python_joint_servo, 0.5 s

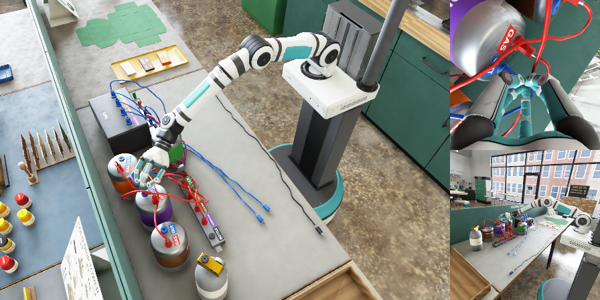R joints -2 66 57 -86 -30 93, 940 158 221, 73 53 -44, 57 -10 82, 9, tips 0 -7 144, 6 2 143, 9 12 147, -7 13 147, -11 4 143. Torso joints 747. Base. Camera 1008 910 1285, -30 -56 -78, -88 47 0
arm.servo_j([-0.036, 1.155, 0.996, -1.494, -0.525, 1.623])
arm.gripper.move(0.009)
arm.move_thumb(0.000, -0.007, 0.144)
arm.move_index(0.006, 0.002, 0.143)
arm.move_middle(0.009, 0.012, 0.147)
arm.move_ring(-0.007, 0.013, 0.147)
arm.move_little(-0.011, 0.004, 0.143)
torso.move(0.747)
base.move(0.000, 0.000, 0.000)

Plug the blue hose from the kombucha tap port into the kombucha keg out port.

arm.servo_j([-0.037, 1.143, 1.001, -1.538, -0.520, 1.672])
arm.gripper.move(0.007)
arm.move_thumb(0.000, -0.018, 0.145)
arm.move_index(0.015, -0.005, 0.145)
arm.move_middle(0.009, 0.013, 0.144)
arm.move_ring(-0.010, 0.013, 0.145)
arm.move_little(-0.016, -0.004, 0.144)
